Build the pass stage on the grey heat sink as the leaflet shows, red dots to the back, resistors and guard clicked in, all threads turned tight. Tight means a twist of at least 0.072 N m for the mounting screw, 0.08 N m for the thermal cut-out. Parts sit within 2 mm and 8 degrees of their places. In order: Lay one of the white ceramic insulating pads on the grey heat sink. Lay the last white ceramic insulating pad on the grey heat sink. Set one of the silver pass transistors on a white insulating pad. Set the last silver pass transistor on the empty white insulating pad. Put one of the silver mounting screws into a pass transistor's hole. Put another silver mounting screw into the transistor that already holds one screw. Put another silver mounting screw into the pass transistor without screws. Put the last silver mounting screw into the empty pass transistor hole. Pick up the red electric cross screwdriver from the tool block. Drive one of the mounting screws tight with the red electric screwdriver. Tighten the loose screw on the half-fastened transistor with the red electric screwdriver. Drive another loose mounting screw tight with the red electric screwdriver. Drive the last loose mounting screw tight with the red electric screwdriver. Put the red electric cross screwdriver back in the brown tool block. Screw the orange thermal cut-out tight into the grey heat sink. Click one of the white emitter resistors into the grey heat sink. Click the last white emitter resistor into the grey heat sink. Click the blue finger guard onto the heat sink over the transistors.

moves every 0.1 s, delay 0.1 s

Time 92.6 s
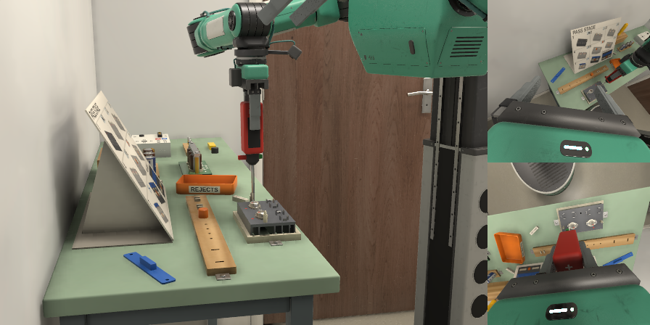C512 R505544554500600500520500402042e478495643 L513491474432564534545500589110e627509455

R500498502500497500500
R500494502
R501490501
R502488497
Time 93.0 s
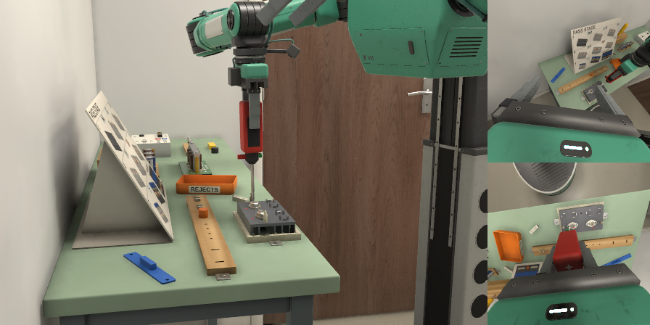C512 R504543554501600500523500403042e478495643 L512491474432565534545500589110e627509455

R503490493500502500500
R504493486500503500500
R505496481500504500500
R504499487
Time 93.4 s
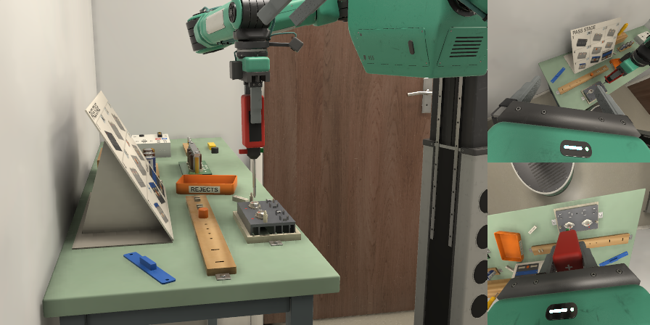C512 R506540549501600501520500402042e478493639 L513491474432565534545500589110e627508455

R502502496
hold
hold
hold
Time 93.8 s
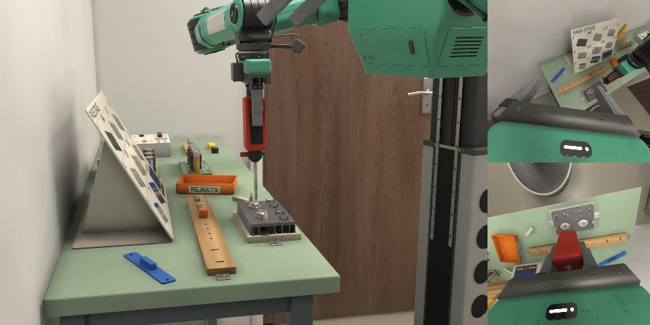C512 R506541546501600500518500402042e479494635 L512491474432565534545500589110e627508455

hold
hold
hold
hold
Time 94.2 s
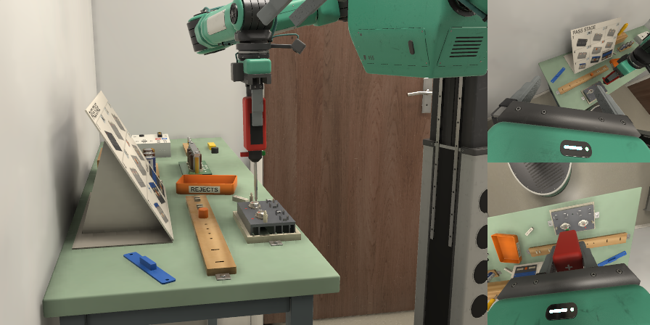C512 R506541546501600501518500402042e479494635 L512491474432564534545500589110e627508455

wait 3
R500500501
R500501501
R500503501
R500503501
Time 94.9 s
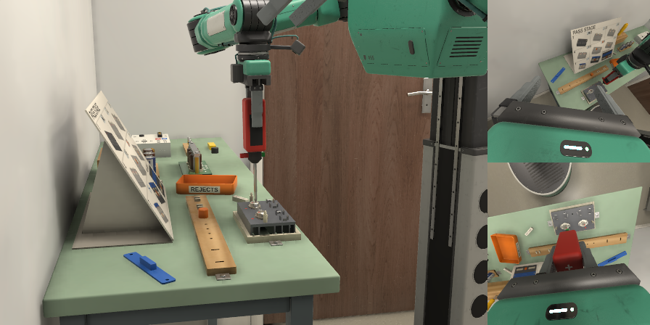C512 R506541546501600500518500402042e479494635 L512491474432564534545500589110e627508455

R501502502
R501500502
R500501502
R500502502
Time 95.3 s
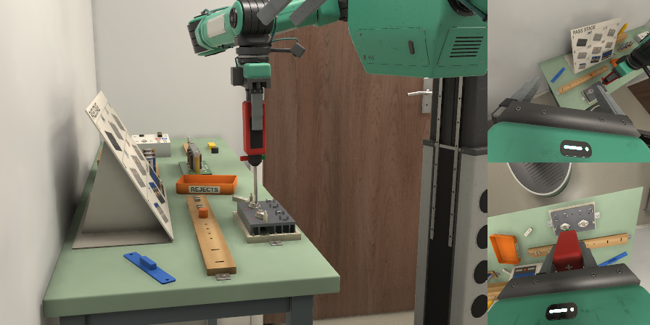C512 R506543546501600500518500402042e480495635 L512491474432564534545500589110e627508455

R500504502
R500505501
R500506501
hold
